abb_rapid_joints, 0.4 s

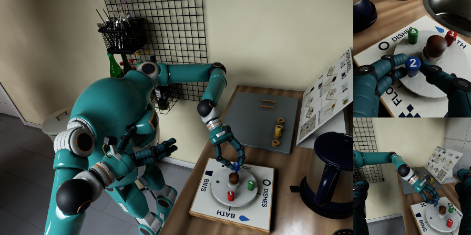R joints 31 56 32 122 130 -72 65, 344 -217 353, 22 97 -7, 98 -22 4, 126, tips 0 -75 146, 12 74 147, -12 74 147. L joints 79 52 -66 121 -141 57 -31, 515 -7 87, 62 -50 -60, -63 -78 1, 16, tips 0 18 145, 12 -15 146, -12 -14 146. Torso joints 472. Base. Camera 686 -606 777, -43 68 -59, 89 44 -15
T_ROB_R: MoveAbsJ [30.9,56.4,31.8,122.3,129.6,-72.4,65.4], vmax, fine, tool0;
T_ROB_R: g_MoveTo 126.1;
T_ROB_R: Set_thumb [0.0,-74.9,145.6];
T_ROB_R: Set_index [11.5,73.6,146.7];
T_ROB_R: Set_middle [-11.5,73.6,146.7];
T_ROB_L: MoveAbsJ [78.8,51.8,-66.5,120.8,-141.5,56.6,-31.4], vmax, fine, tool0;
T_ROB_L: g_MoveTo 15.8;
T_ROB_L: Set_thumb [0.0,18.3,145.4];
T_ROB_L: Set_index [11.5,-14.8,146.5];
T_ROB_L: Set_middle [-11.5,-14.3,146.2];
Set_torso [471.7];
Set_base [0.0,0.0,0.0];

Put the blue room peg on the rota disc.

T_ROB_L: MoveAbsJ [78.8,51.6,-67.0,120.1,-140.4,56.7,-32.2], vmax, fine, tool0;
T_ROB_L: g_MoveTo 1.4;
T_ROB_L: Set_thumb [0.0,11.8,142.7];
T_ROB_L: Set_index [11.5,-9.1,144.5];
T_ROB_L: Set_middle [-11.5,-7.8,143.7];
Set_base [0.2,0.0,0.0];
